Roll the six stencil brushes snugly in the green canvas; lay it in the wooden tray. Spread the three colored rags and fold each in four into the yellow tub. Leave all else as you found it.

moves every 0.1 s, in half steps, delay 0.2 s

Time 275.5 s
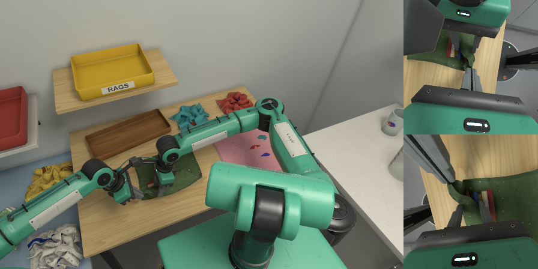C548 R462722380475596484462505592040e563661420 L449710369541590517538500408002e367656288

R504498496 L504498496
R504498494502500500494 L504500496
R506498492502500500500 L504500496
R506498492502500502494 L504500496
R506500492 L504500496
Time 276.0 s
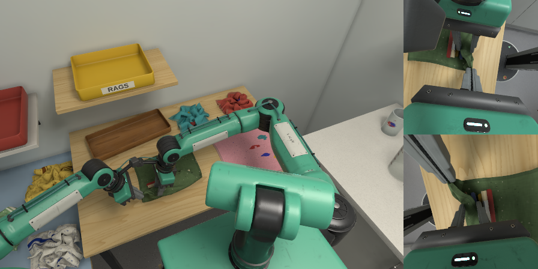C548 R462722379474595485462504592028e563661420 L449711369541590517538500408002e367657288

R506500492502500500494 L504500496
R506500492502500500500 L504500496
R504500492502500502494 L504500496
R506498492502500502500 L504500496502500502500
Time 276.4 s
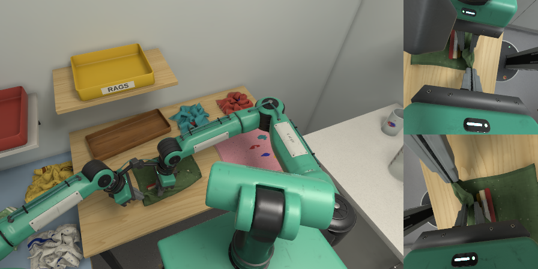C548 R463722378474596486462503592016e563660420 L449711368541590517538500408002e367657288

R506498492502500502497 L504500496
R506500492 L504500496
R504502494502500500503 L502500496
L502500498
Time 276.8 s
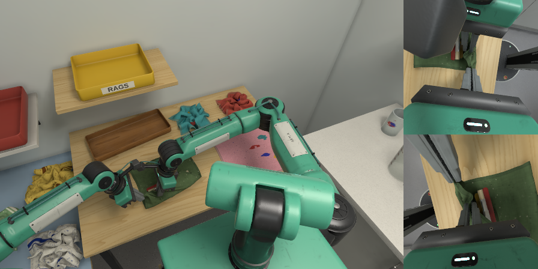C548 R463721376473595488462501592006e563660420 L450711368540590517538501408002e367657288

hold
hold
R504500498
hold
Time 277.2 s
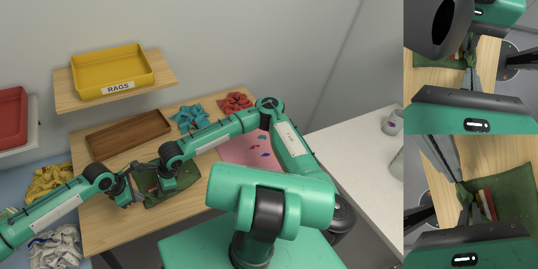C548 R463721376473596489462500592008e563660420 L450712367540590517538501408002e367657287

hold
hold
hold
R502502498500500500497
